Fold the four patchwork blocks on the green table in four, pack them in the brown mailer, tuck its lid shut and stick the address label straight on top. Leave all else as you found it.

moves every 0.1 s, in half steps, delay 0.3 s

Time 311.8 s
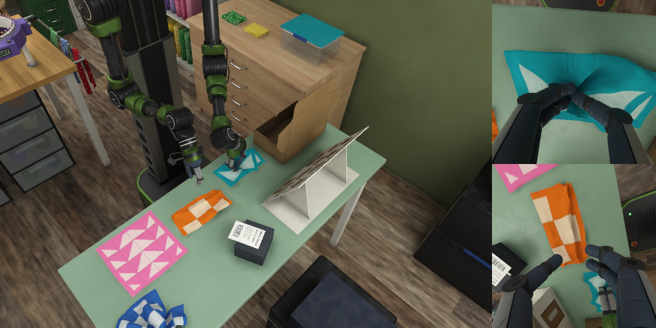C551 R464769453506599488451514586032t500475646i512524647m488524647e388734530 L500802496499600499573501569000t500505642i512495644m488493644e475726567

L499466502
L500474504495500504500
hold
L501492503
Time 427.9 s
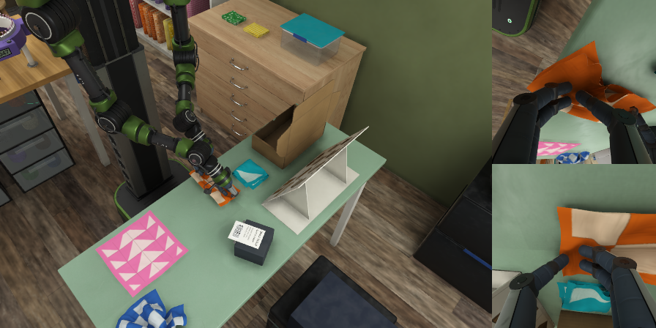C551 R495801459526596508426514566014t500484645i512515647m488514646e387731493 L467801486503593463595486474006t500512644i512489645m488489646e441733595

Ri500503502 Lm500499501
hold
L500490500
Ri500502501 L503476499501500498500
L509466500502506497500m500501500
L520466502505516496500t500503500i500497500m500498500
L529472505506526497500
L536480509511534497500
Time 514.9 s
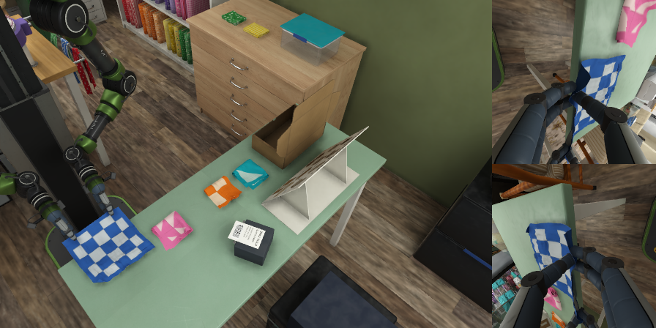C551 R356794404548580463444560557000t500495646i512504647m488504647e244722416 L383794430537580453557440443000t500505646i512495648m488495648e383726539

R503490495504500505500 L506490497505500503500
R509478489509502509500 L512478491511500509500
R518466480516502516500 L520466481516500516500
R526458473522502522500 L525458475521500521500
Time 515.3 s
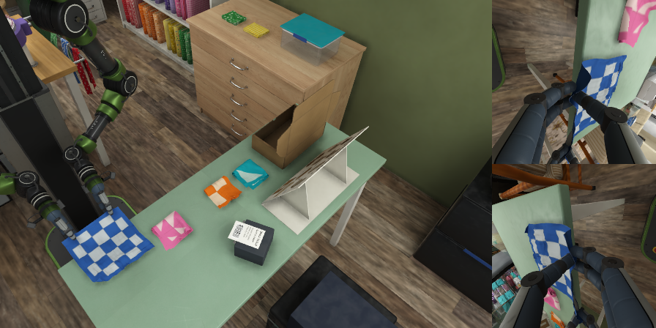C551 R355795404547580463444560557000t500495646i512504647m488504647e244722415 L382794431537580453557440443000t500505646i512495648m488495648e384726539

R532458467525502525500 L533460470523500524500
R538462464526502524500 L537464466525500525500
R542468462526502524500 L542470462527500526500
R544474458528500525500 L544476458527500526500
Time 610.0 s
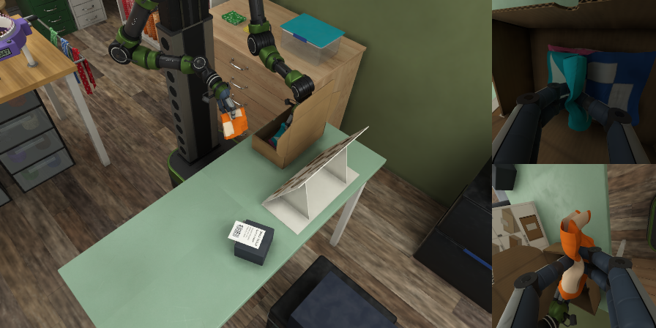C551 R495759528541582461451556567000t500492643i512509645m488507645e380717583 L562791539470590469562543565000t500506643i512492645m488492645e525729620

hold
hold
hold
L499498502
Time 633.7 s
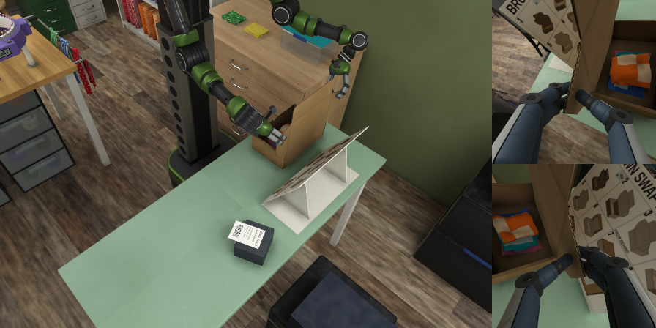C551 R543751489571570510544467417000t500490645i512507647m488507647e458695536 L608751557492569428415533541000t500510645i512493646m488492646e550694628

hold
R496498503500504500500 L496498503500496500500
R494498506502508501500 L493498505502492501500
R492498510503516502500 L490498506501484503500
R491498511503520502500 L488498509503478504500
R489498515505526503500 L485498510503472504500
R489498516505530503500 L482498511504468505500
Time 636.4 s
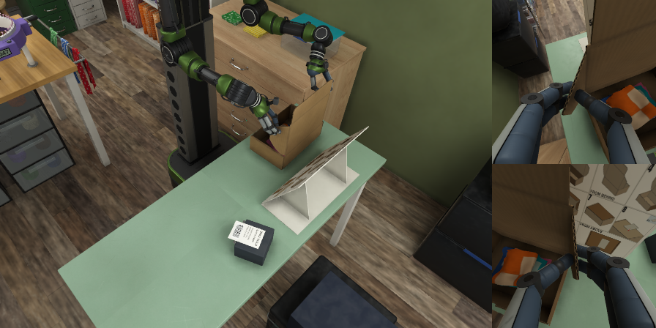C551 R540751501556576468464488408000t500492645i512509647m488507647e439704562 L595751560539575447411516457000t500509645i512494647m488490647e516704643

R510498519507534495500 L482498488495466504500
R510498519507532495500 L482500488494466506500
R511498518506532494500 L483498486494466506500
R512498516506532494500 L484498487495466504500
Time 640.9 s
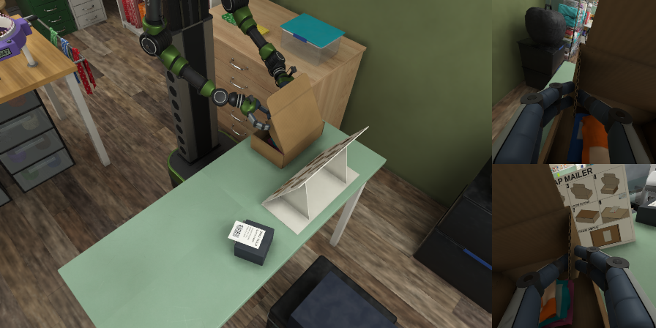C551 R533763520569529434428517433000t500491646i512508647m488507647e417703577 L576763565577531444445486417000t500509645i512493647m488493646e494702665

R490522506484494489500t500507497m500496499 L493522508491504483500
R491522504484494489500 L495522509491506483500
R493520505485496489500 L493522508490506485500
R493522505485496489500 L495522509490506485500
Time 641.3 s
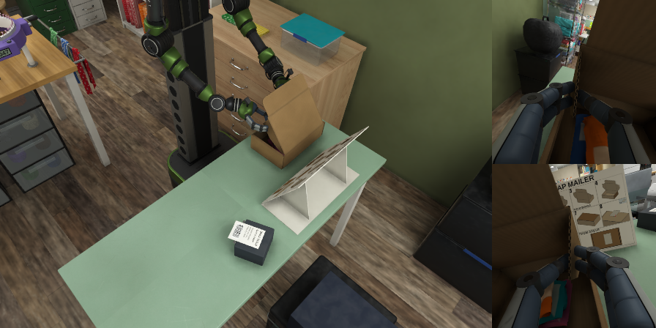C551 R531766521572520433430515430000t500491646i512508647m488507647e419704576 L575766567578521441442487420000t500509645i512493647m488493646e496702662

R493522505485496489500 L494522506491506483500
R493522505484496491500 L496522507491504483500
R494520503484496491500 L496522507493504484500
R494518503486496492500 L497518505492504486500
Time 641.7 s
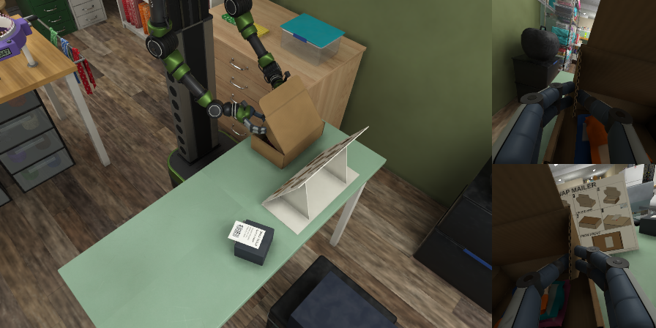C551 R529770521574510434433513427000t500491646i512508647m488507647e424704574 L574770568577511438439488422000t500509645i512493647m488493646e499703658

R496514503488496493500 L497516505492504489500i500507497
R496510503491496495500
L497506501497502494500
hold
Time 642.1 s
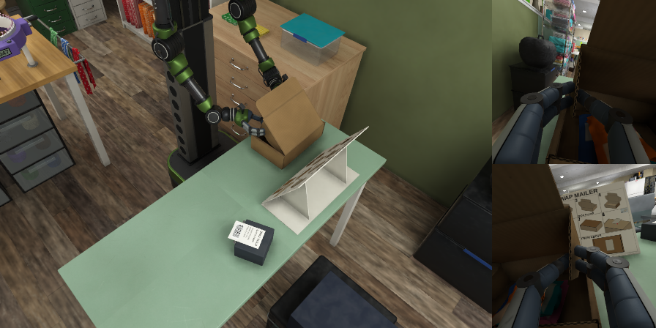C551 R528773522576501435435510425000t500491646i512508647m488507647e431705570 L573773570577501436436490424000t500509645i512494647m488493646e504704653

R499500502498500499500
L497500501500500500500
hold
hold
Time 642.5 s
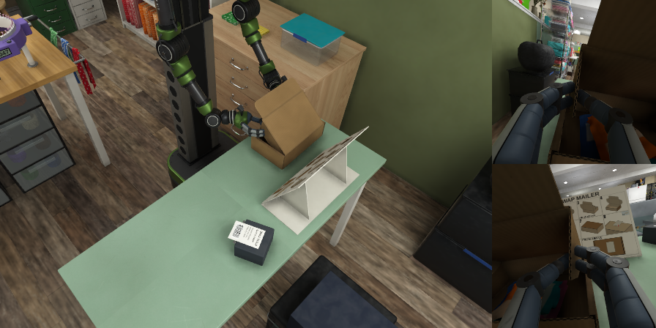C551 R528774522577497436436509423000t500491646i512508647m488507647e435705568 L573774570576497435435490425000t500509645i512494647m488493646e507705650

hold
Rt500503498i500497499m500498499
Rt500499500i500499500m500499500
Rt500498500i500501500m500502500
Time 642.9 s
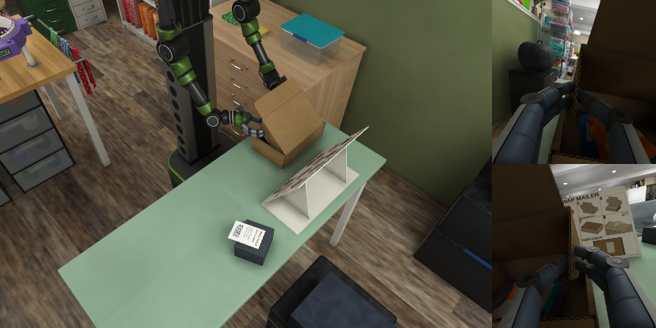C551 R528774522577496436436509423000t500491645i512508647m488508647e435705568 L573774570576497435435490424000t500509645i512494647m488493646e507705650

Ri500502500
hold
Rt500498500i500502500m500502500
Rt500497500i500503500m500503500
Rt500498500i500503499
Rm500502499
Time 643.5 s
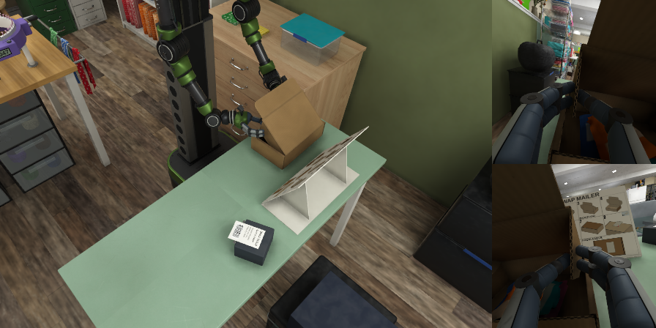C551 R528774522577496436436508423004t500489646i512511647m488510647e435705568 L573774570576497435435490424000t500509645i512494647m488493646e507705650

hold
Rt500497500i500502500m500503499
R496500503i500501500
R495500504t500495500i500503500m500505499
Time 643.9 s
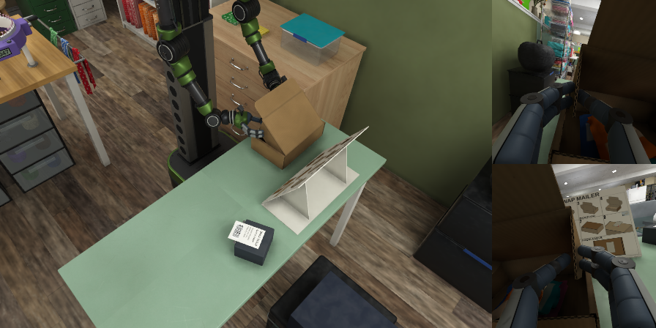C551 R528774522577496436436508423010t500487646i512514646m488514647e435705568 L573774570576497435435490424000t500509645i512494647m488493646e507705650

R492500507i500503500
R482500515501496503500i500503500
R467498527499490511500
R454496536497484517500i500500499m500499500
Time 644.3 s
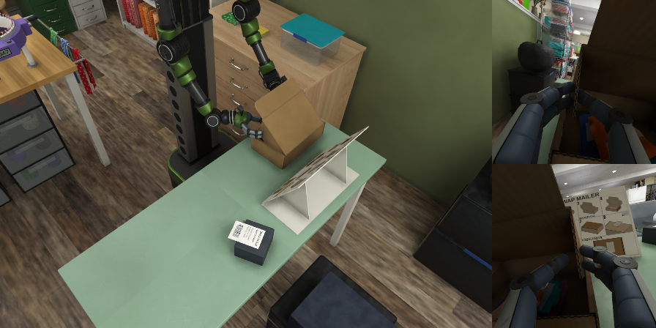C551 R528774522577496436436508423018t500483646i512517647m488519647e435705568 L573774570576497435435490424000t500509645i512494647m488493646e507705650

R443494544495480520500i500499500m500498500
R442488543499480522500t500502499m500501500
R446480539506482526500t500505498i500497499m500498499
R455470532510484526500t500506498i500496499m500497499
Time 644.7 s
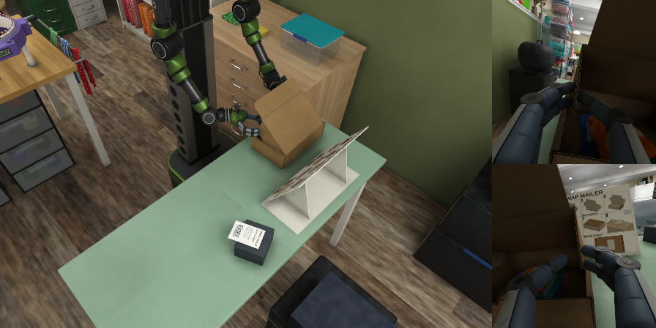C551 R523774526580500440440505420021t500482646i512518646m488520646e428705572 L573774570576497435435490425000t500509645i512494647m488493646e507705650

R460460526514484528500t500499501i500499500m500498501
R466450524514484528500t500498502i500500501m500497501
R469444519514486528500t500500501i500499500m500501500
R474440518516486529500t500506498i500496499m500497499
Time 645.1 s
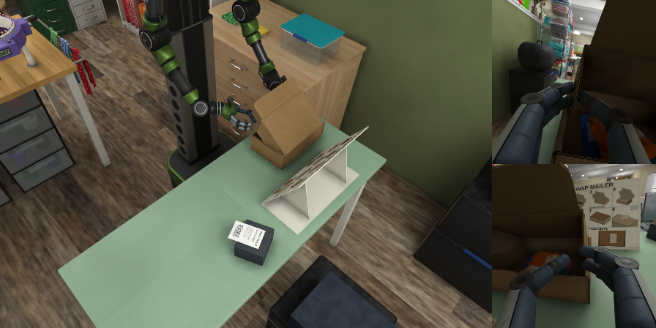C551 R515771533585513449449499414014t500486644i512516646m488518646e415702584 L573774570576497435435490425000t500510645i512494647m488492646e507705650

R480438512516486529500t500499500i500499500m500498500
R488438509516488529500t500501500m500500501
R494440506516494529500t500502500i500498500m500498500
R503440511515500531500t500499500i500500501m500499500
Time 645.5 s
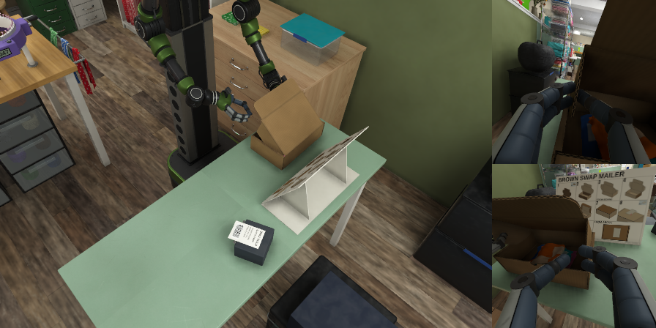C551 R510763536586530458456499410012t500487644i512514646m488517646e408698595 L573774570576497435435490425000t500510645i512494647m488492646e507705650

R511438518515504531500t500503499i500497499m500497499
R520434522515506531500t500499501i500499500m500497500
R524432527516506529500t500501500m500499500
R527434533516506529500t500504499i500497499m500497499
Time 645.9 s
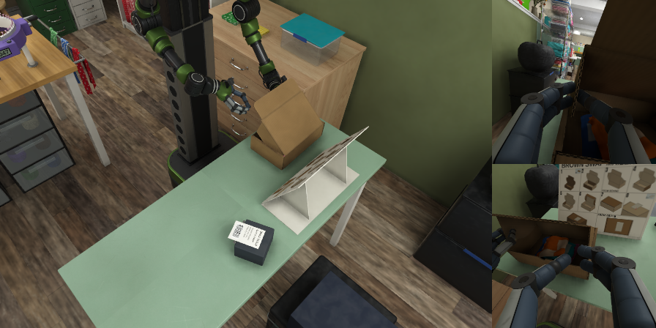C551 R510754538580548464460500409011t500487645i512514647m488515646e404695600 L573774570576497435435490425000t500510645i512494647m488492646e507705650

R531440535515506531500t500501500i500501500m500501500
R534448537515508531500t500502499i500498499m500498499
R537456537516508529500t500499501i500499501m500499501
R545464534517510528500t500500501i500498501m500497501
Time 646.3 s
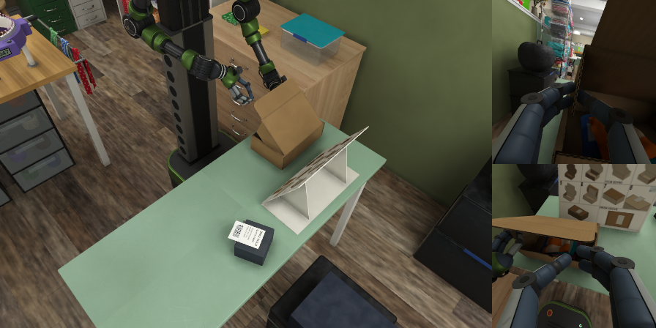C551 R513744542570563467457500410006t500489644i512512646m488513646e398695595 L573774570576497435435490425000t500510645i512494647m488492646e507705650

R555470528516512525500t500498501i500501501m500500501
R567476524516514525500t500503499i500498499m500498499
R578480521514514524500t500503500i500496500m500497500
R580488517514514524500t500504500i500495500m500495500
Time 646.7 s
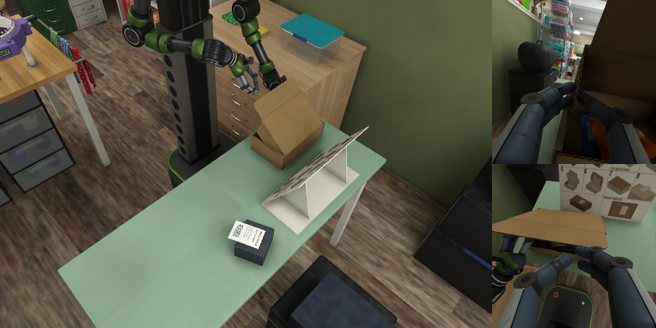C551 R519737548557576469453500412005t500489645i512511647m488511647e399698584 L573774570576497435435490424000t500510645i512494647m488492646e507705650

R577496513513514521500t500503501
R570506509513512518500t500504500i500496500m500495500
R563518506512512516500t500502499i500498499m500498499
R554524502509510512500t500506497i500495498m500495498
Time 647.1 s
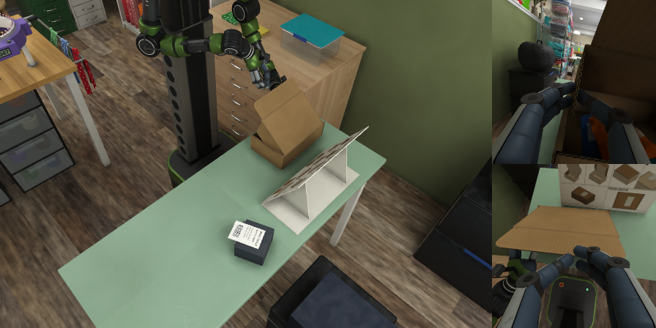C551 R531735551544585472447500416000t500492645i512507647m488508647e413703575 L573774570576497435435490424000t500510645i512494647m488492646e507705650

R543526501509508509500t500506497i500495498m500495498
R530520500505506507500
R516512500t500501500i500498500m500499500
Rt500501500
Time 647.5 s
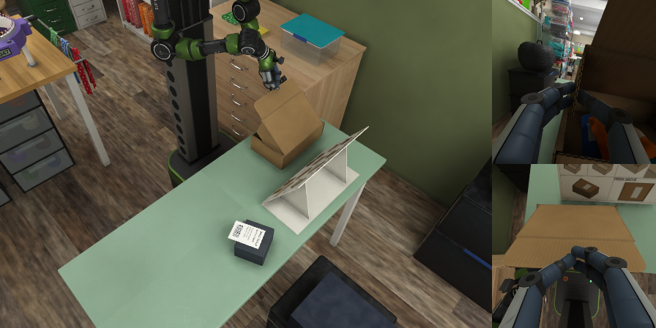C551 R541738552534590474441500419000t500495644i512504646m488505646e428705570 L573774570576497435435490424000t500510645i512495647m488492646e507705650

hold
hold
R492506502 Lt500494498i500507496
R487512502 Lt500490496i500510494m500508497
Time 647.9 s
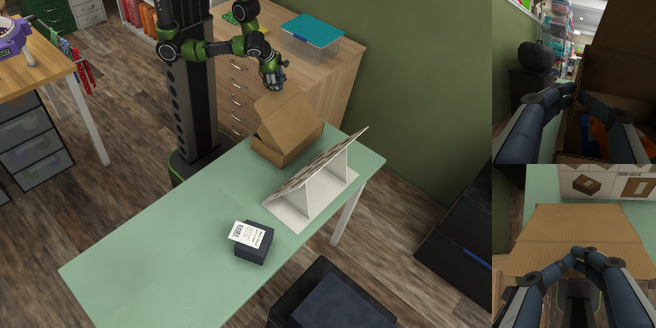C551 R544740552531592475439499420000t500495645i512504646m488504646e433705569 L573774570576497435435490425000t500510645i512495647m488492646e507705650

R484516505499498497500 Li500511494
R484516507497498496500 Lt500490496m500509497
R486512508497498494500
R488510509495496493500 Lm500509496
R489512508495496493500
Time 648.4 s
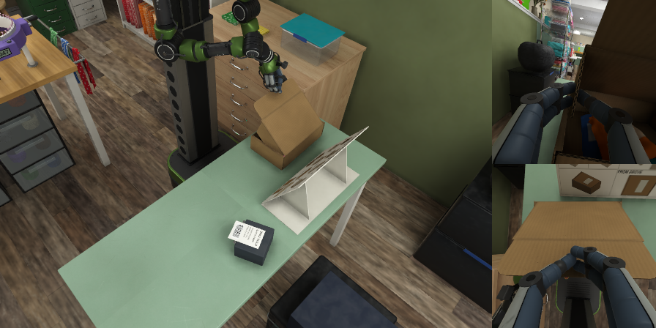C551 R543742552532591475440500420000t500495645i512504646m488504646e431705570 L573774570576497435435490425000t500509645i512495646m488493646e507705650

R490512510493494492500
R490514510494494490500
R488514509492494489500
R489516508492496489500
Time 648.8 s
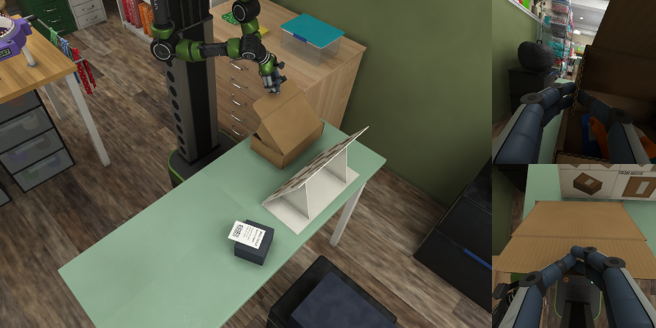C551 R541744553536590474441500419000t500495645i512504646m488504646e427705570 L573774570576497435435490424000t500509645i512495646m488493646e507705650

R490516506492496489500
R490518506494496490500
R492518507494494490500 L500498500
R492518507493494492500 Li500509496
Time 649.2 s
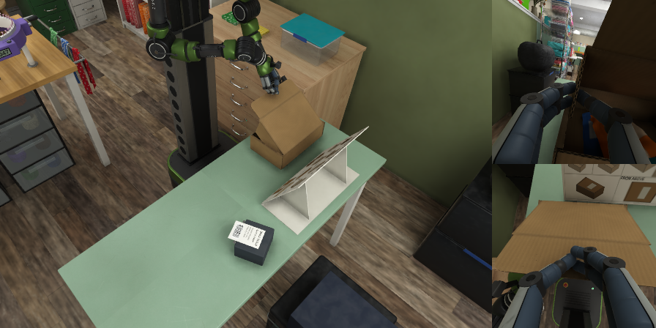C551 R540746554542586471444500417000t500495645i512504646m488504646e423704571 L573774570576497435435490425000t500509645i512495646m488493646e507705650

R492518507491494491500
R493518505492494489500
R493520505492494489500
R494522503494494490500
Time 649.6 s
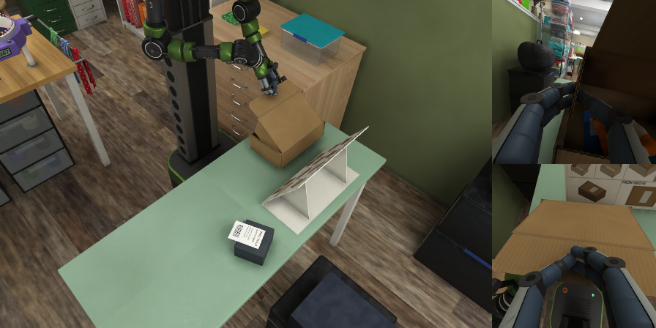C551 R539748555547583470446500416000t500495645i512504646m488503645e419704572 L573774570576497435435490425000t500509645i512495645m488493646e508705649

R494522503494496490500
R495522502494496490500
R495520502492496489500
R496520503492494489500
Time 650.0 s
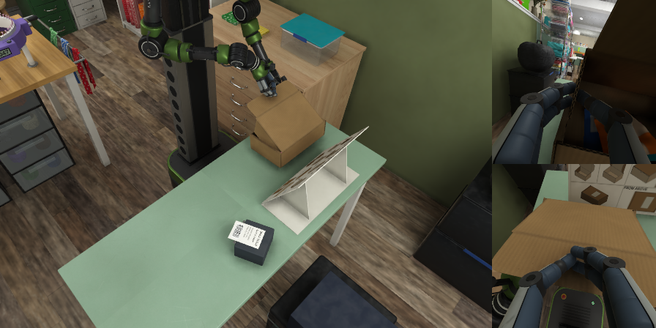C551 R539750556553579468449500414000t500495645i512504646m488503645e415703572 L573774570576497435435490425000t500509645i512495645m488492646e508705649

R496520503494494490500
R497520501494494490500
R498520499495494488500 Lt500489495i500508497m500511495
R498522499495494488500
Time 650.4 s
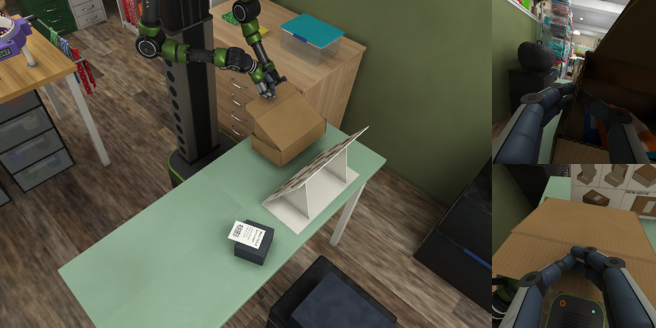C551 R538753556558574467451499413000t500495645i512504646m488503645e412703573 L573774570576497435435490425000t500509645i512496645m488492647e508705649

R500520500495494488500
R500522500494494490500
R501522498494494490500
R502522497494496490500
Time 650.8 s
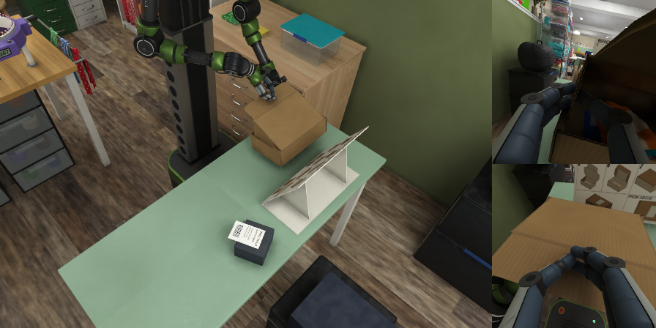C551 R538755556564570467454500411000t500495645i512504646m488503645e411702573 L573774570576497435435490425000t500509645i512496646m488492647e508705649

R500522496494496490500
R500524496494494490500t500503499
R501524494495494488500
R503524495495494488500
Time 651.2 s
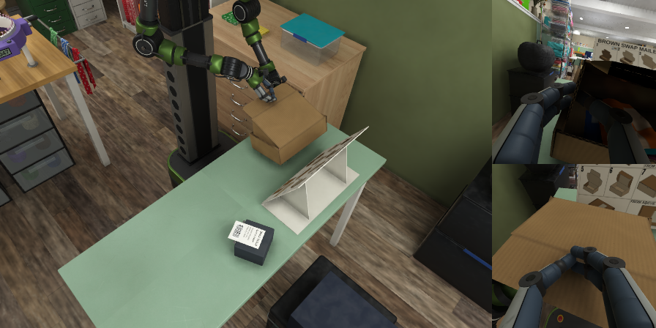C551 R539757556569565467457500410000t500494645i512504646m488501644e410702573 L573774570576497435435491425000t500509645i512495646m488492647e508705649

R503520495494496490500 Lt500490496m500512494
R503518495495498493500t500502499m500503502
R503516495497498494500
R502514497
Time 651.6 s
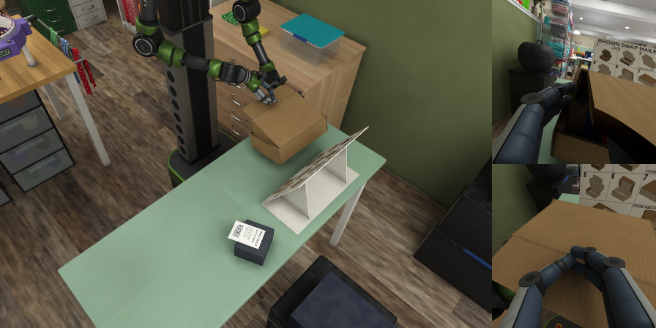C551 R539760555574559467459500409000t500494645i512504646m488501644e410702574 L573774570576497435435491425000t500509645i512495646m488492647e508705649

hold
Rm500504502
hold
hold
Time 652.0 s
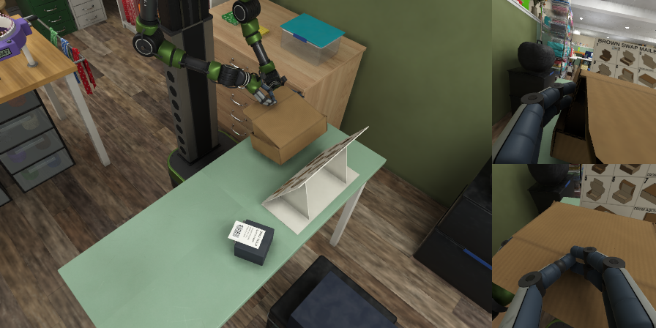C551 R539761555576556467460500408000t500494645i512504646m488501643e410702574 L573774570576497435435491425000t500509645i512495646m488492647e508705649

R500506500501500503500t500502499
R500504500503502504500m500504503
R499500502503502506500
R499498502502504508500
R498494503504504509500
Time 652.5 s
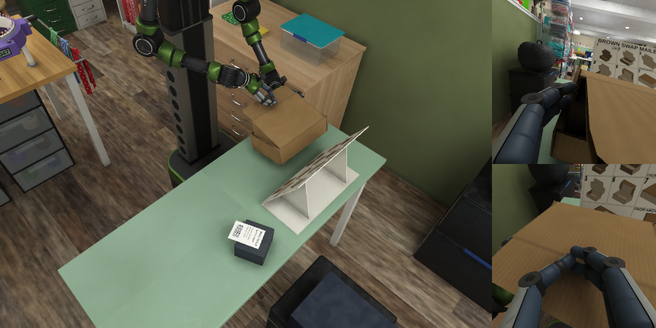C551 R539761555576556467460500408000t500494645i512504646m488501643e410702574 L573774570576497435435491425000t500509645i512495646m488492647e508705649

R495492504503504511500
R495488504505504512500
R495486504505506512500 Li500507497m500513494
R496484503505506512500
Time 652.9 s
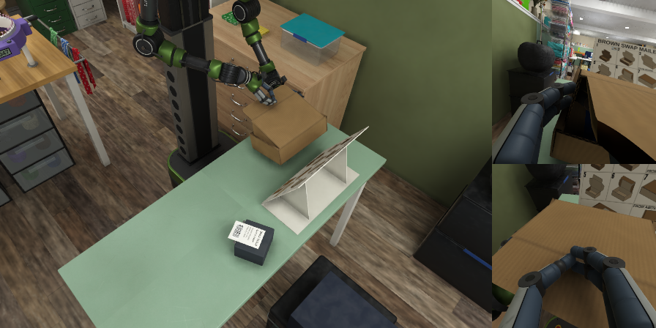C551 R539760555573560467459500409000t500494645i512504646m488502644e410702574 L573774570576497435435491425000t500509645i512495646m488492647e508705649

R498484503506506510500
R498484503506506510500m500501500
R498484503506506510500
R499484502505506512500
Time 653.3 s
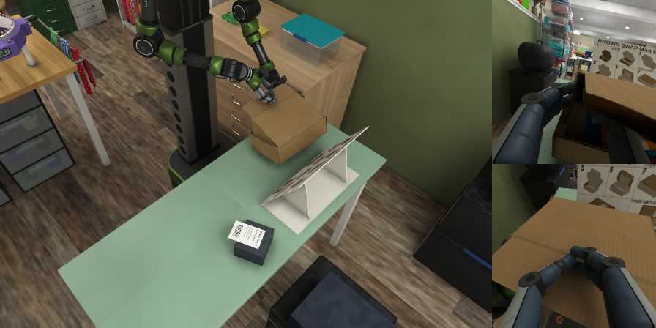C551 R538758556568565467456500410000t500494645i512504646m488504645e410702573 L573774570576497435435490425000t500509645i512495646m488492646e508705649

R499482502505506512500
R500482500506506510500t500502499m500499500
R500482500506506510500
R500482500506506510500
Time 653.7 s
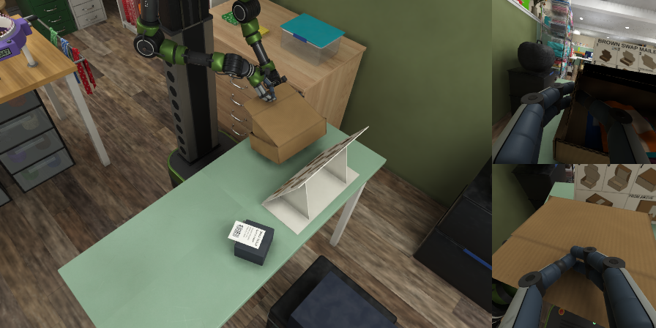C551 R538756556563570467453500412000t500494645i512504646m488504645e411702573 L573774570576497435435490425000t500509645i512495647m488493646e508705649

R500482500506506510500
R500482500506506510500
R501482498506504510500
R502482497508504511500
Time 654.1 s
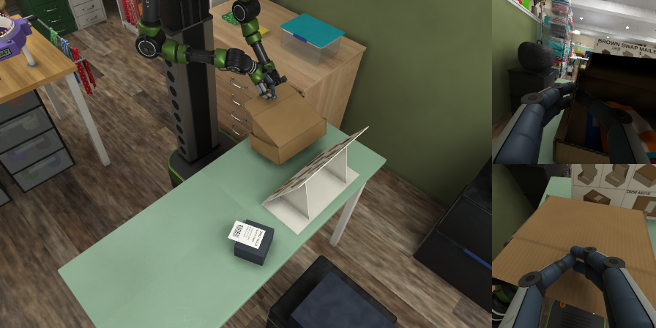C551 R538753556558575467451500413000t500494645i512504646m488504645e412703573 L573774570576497435435490425000t500509645i512495647m488493646e507705650

R502482497508506511500
R502482497508506511500t500503499
R504482497506506510500
R504482497506506510500
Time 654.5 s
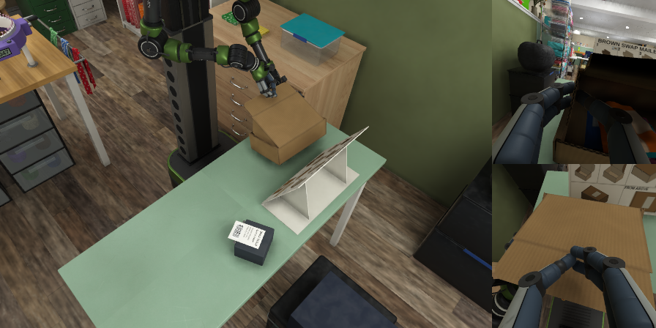C551 R539751556552579469448500414000t500494645i512504646m488504645e415703572 L573774570576497435435490425000t500509645i512495647m488493646e507705650

R505484496506506510500
R505484496506504510500
R505484496506504510500
R506482494508506511500
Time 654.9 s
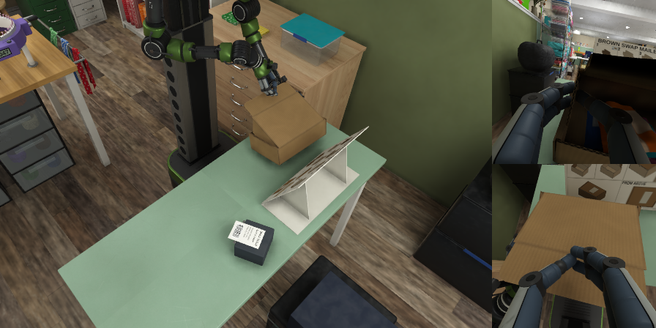C551 R539748555547583470446500416000t500495645i512504646m488504645e418704572 L573774570576497435435490425000t500509645i512495647m488493646e507705650

R506484494508506511500
R508484493508506511500
R507486495506506510500
R506486494507504508500
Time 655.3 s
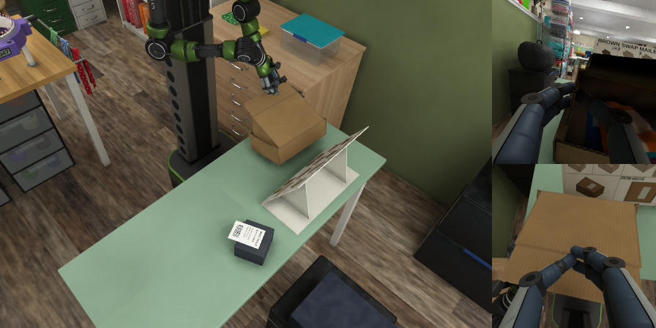C551 R540746554541587472443500418000t500495645i512504646m488504645e422704571 L573774570576497435435490425000t500509645i512495647m488493646e507705650

R506486494507504508500
R506486494505504507500
R508484493
R509482491503502504500
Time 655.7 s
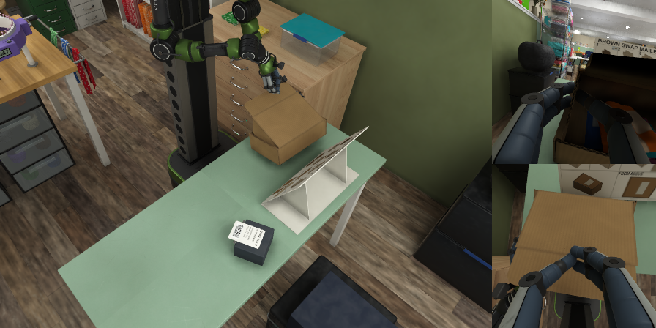C551 R541744553535590474441500419000t500495645i512504646m488504645e427705570 L573774570576497435435490425000t500509645i512495647m488493646e507705650

R510480490
R507484492
hold
hold
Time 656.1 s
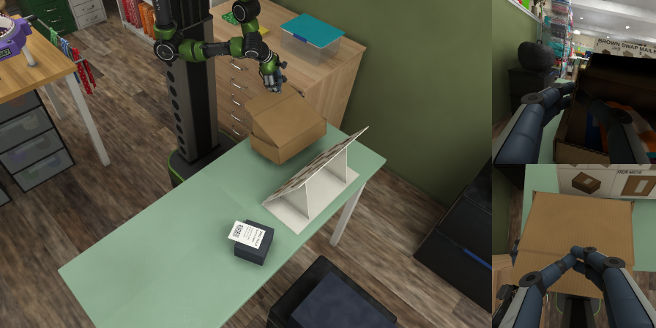C551 R543742552532591475440500420000t500495645i512504646m488504645e431705570 L573774570576497435435490425000t500509645i512495647m488493646e507705650

hold
R497498501
hold
L498500499502500501500
L502500497503500504500
R499498502 L503500495504500505500
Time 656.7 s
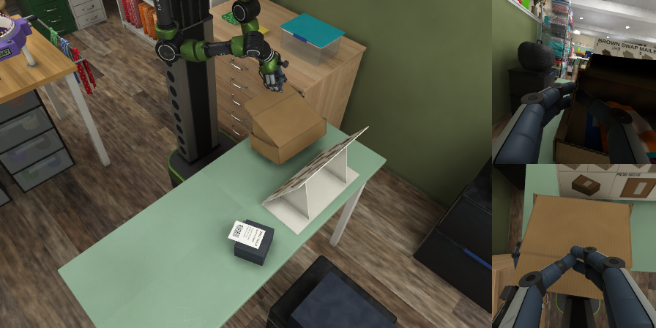C551 R544740551532592476440500420000t500495645i512504646m488504645e432705569 L573774570576497435435490425000t500509645i512495647m488493646e507705650

L504498493506500506500
L505498491508500507500
L508498490510500508500
L509500489511500509500
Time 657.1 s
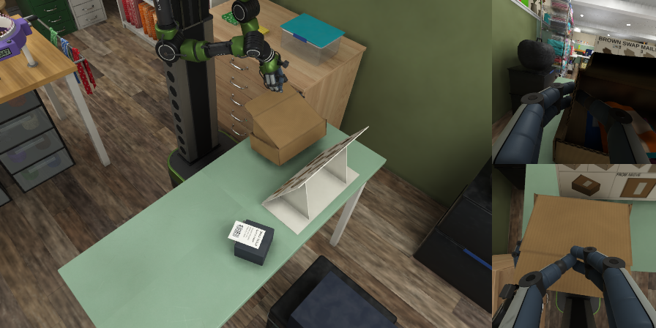C551 R544740551532592476440500420000t500495645i512504646m488504645e433705569 L574775569576499435435491424000t500509645i512495647m488493646e507705650

L509500489510500510500
L509500489510500510500
L508500490510500510500
L508500490511500509500
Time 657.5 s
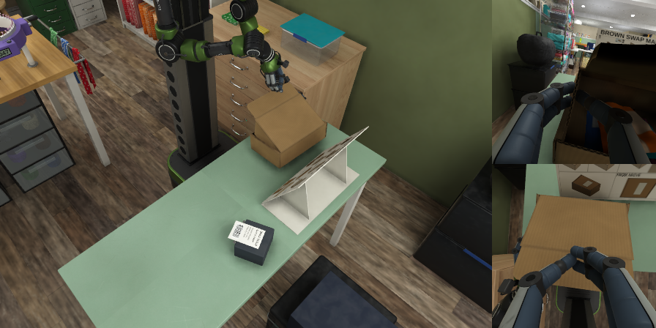C551 R544740551532592476440500420000t500495645i512504646m488504645e433705569 L575775567576506435436492424000t500509645i512495647m488493646e505704652

L508500490510500508500
L508500490510500508500
L507500492508500507500
L506500494506500506500
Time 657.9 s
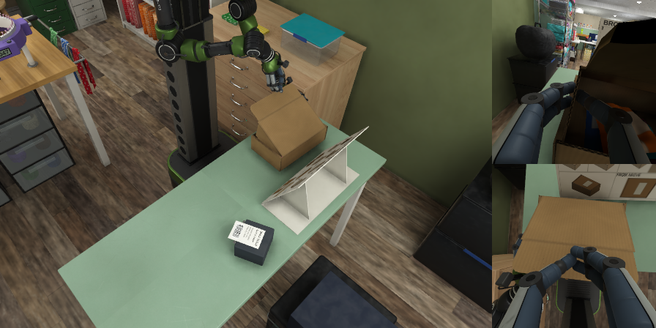C551 R544740551532592476440500420000t500495645i512504646m488504645e433705569 L577775566575515436436493423000t500509645i512495647m488493646e503704654

L505500496504500505500
hold
L501500498
hold
